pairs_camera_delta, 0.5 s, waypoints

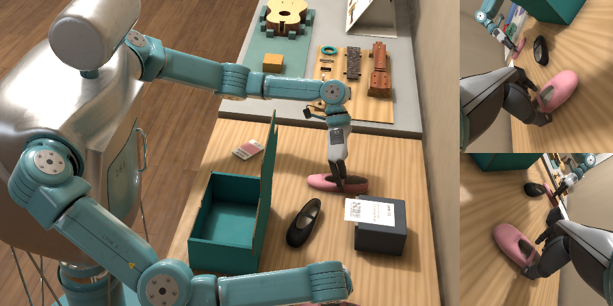R 232 318 1184, 28 79 55, 23 -61 76, 41, tips 15 8 124, 15 85 125, 6 43 74. L 294 63 1506, 28 78 55, 18 -61 77, 41, tips 16 -8 124, 15 -85 125, 6 -43 74. Base. Camera 1801, 0 -78 -62

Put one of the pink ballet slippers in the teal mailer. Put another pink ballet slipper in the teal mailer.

R: position x=+2 y=+13 z=+10 rotation rx=-0.1 ry=+0.1 rz=+0.0 grip=+2 thumb thumb_x=+0 thumb_y=-1 thumb_z=+0 index index_x=+0 index_y=+2 index_z=+1 middle middle_x=+0 middle_y=+0 middle_z=+1 | L: position x=+2 y=+14 z=+10 rotation rx=+0.0 ry=+0.0 rz=-0.1 grip=+1 thumb thumb_x=+0 thumb_y=+1 thumb_z=+0 index index_x=+0 index_y=-2 index_z=+0 middle middle_x=+0 middle_y=+0 middle_z=+1 | base forward=+0 left=+0 turn_left=+0.0
